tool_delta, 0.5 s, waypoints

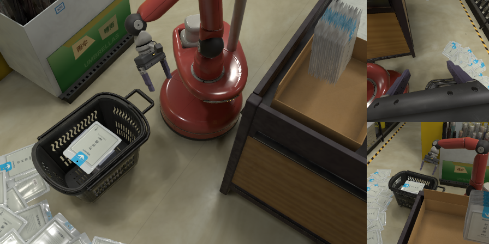R -65 1072 823, 37 77 -52, -58 -24 -78, 93. Camera 1817, 2 86 52, 100 -2 0

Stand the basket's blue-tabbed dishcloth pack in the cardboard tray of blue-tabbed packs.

R331536556477470494495
